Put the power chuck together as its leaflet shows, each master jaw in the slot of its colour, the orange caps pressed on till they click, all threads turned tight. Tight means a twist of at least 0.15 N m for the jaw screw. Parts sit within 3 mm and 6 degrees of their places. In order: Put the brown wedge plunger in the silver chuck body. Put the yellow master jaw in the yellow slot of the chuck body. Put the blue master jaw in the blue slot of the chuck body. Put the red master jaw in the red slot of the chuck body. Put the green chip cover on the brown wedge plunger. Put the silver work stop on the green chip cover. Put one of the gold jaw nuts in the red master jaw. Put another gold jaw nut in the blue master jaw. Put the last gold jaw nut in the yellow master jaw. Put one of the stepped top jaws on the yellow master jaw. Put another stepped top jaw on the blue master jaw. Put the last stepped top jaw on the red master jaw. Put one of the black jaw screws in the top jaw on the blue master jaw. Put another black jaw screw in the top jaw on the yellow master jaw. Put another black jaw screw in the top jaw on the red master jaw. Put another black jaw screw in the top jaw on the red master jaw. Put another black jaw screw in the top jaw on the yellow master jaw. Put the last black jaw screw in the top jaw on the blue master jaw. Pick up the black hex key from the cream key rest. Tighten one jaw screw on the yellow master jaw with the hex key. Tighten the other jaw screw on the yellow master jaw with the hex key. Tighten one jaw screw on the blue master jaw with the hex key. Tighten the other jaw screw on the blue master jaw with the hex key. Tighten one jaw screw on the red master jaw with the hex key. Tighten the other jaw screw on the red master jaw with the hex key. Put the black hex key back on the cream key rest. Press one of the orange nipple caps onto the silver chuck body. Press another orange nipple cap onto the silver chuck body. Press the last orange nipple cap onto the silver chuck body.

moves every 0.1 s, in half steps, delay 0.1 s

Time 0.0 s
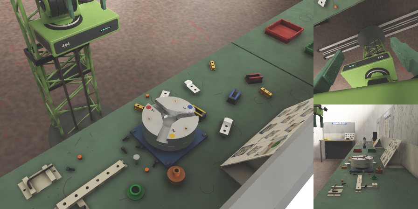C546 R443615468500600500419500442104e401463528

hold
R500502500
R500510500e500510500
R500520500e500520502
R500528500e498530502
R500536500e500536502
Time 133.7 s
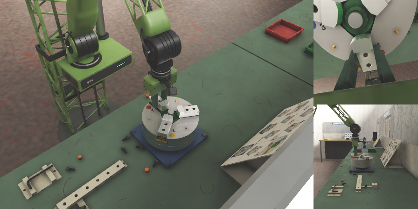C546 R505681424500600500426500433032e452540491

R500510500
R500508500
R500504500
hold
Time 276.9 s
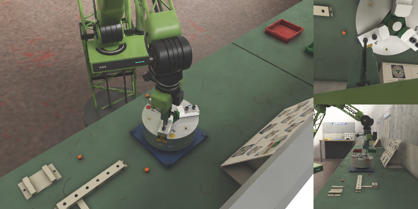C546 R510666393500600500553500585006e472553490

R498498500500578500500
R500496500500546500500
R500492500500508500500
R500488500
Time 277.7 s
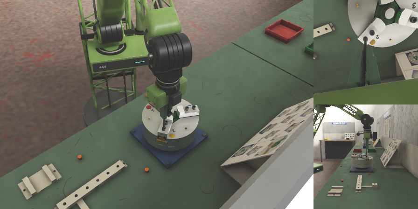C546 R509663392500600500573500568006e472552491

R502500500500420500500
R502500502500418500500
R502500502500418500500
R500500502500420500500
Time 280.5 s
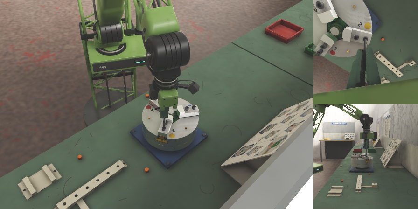C546 R508663393500600500527500404006e471552491

R502500498500420500500
R502498498500420500500
R501500496500418500500
R500502498500430500500
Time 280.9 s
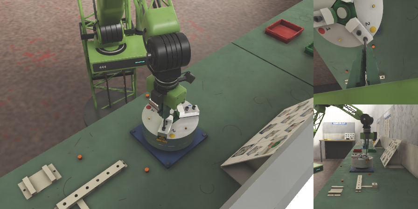C546 R509663392500600500577500436006e471552491

R500508500500462500500
R502512500
R500514500
R500510500
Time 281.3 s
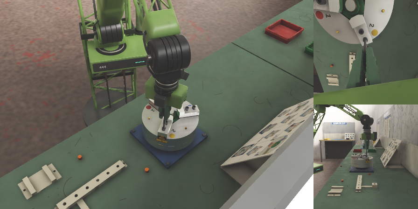C546 R509665392500600500590500457006e471552490

R500504500500500500500
hold
hold
R500500500500534500500
R498500502500568500500
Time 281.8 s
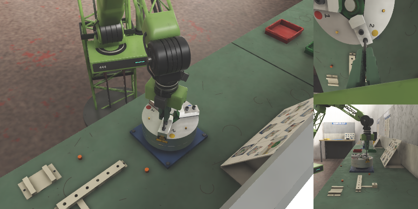C546 R509666392500600500590500457006e472553490

R498500502500582500500
R498500502500584500500
R500500502500584500500
R500500502500584500500
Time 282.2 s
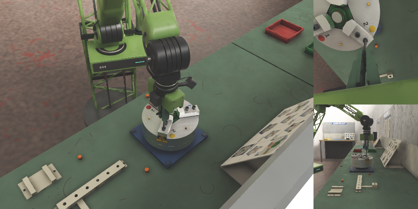C546 R508666393500600500554500416006e471553490

R500500502500582500500
R500500502500582500500
R502500502500584500500
R502500502500584500500
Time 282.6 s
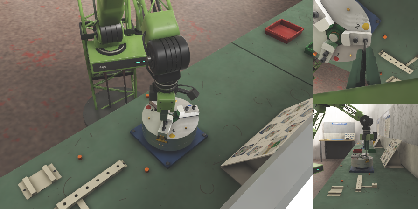C546 R508666393500600500495500400006e471552490

R502500502500584500500
R502500502500582500500
R502500502500582500500
R502500502500584500500
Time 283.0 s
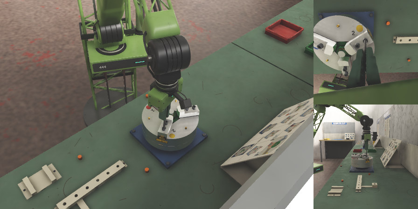C546 R508666394500600500438500422006e472552491

R502500500500584500500
R502500500500584500500
R502500500500584498500
R502500500500582498500
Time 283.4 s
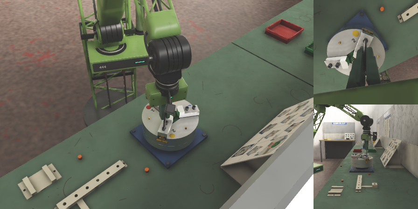C546 R509666394499600500404500473006e472552491

R502500498500582500500
R502500498500584500500
R502500498500584500500
R502500498500584500500
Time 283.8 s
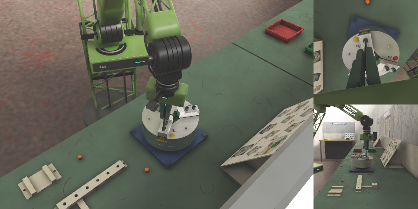C546 R509666394500600501406500534006e472552491

R502500498500584500500
R502500498498582500500
R502500498500582500500
R502500498500584500500
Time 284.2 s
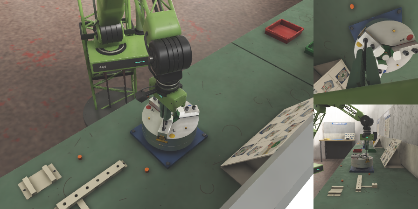C546 R510666393500600500443500582006e472552491

R500500498500584500500
R500500498500584500500
R500500498500578498500
R500500498500566498500
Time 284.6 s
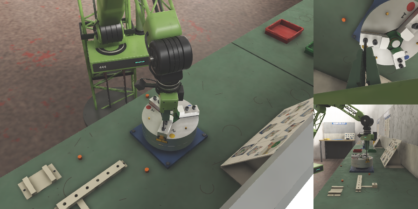C546 R510666393500600500501500600006e472553490

R500500498500558500500
R500500498500554500500
R500500498500554500500
R500500498500554498500
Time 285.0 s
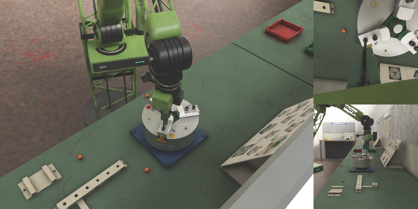C546 R510666392500600500544500590006e472553490

R500500500500554500500
R500500500500554500500
R500500500502544498500
R500500500502524498500
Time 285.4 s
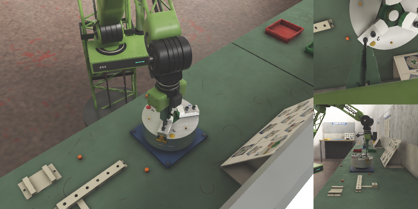C546 R509666392500600499575501566006e472553490

hold
R500500500502504500500
hold
hold
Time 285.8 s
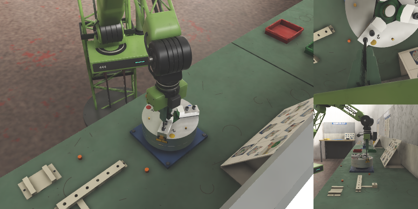C546 R509666392500600500581500558006e472553490

R500500500502496498500
R500500502502488498500
R502500500502484500500
R502498500500484500500
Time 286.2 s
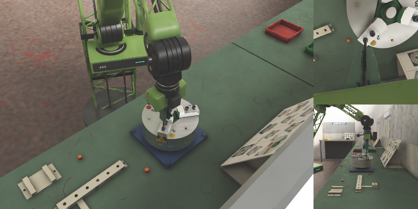C546 R509666392500600500578500563006e472553490

R502490500
R500482500500494498500
R500478500500482500500
R500476502500464500500
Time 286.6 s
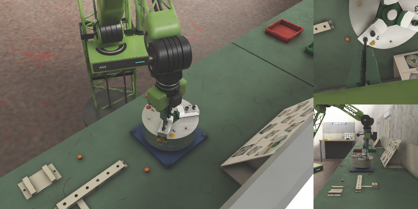C546 R509664392500600501572499569006e472553490

R502482502500442500500
R502484502500426500500
R501488504500418500500
R500494502500416500500
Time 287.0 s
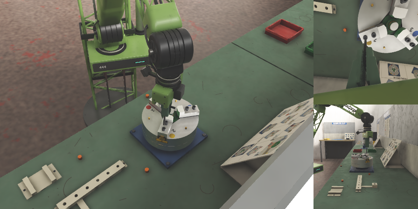C546 R510660393500600500534500594006e471552492

R500500502500416500500
R499498504500416500500
R501498504500416500500
R502500502500416500500
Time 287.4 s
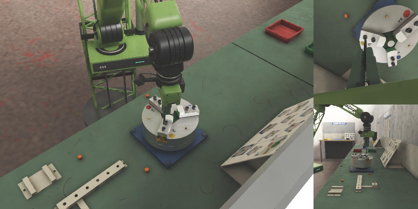C546 R510659393500600500472500596006e471551493

R500500502500416500500
R499498504500416500500
R501498504500416500500
R502498502500416500500
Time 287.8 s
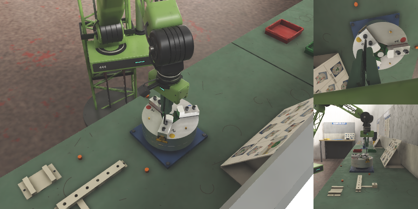C546 R510659394500600500421500561006e471551493

R500498502500416500500
R499498504500416500500
R501500504500416500500
R501500504500416500500
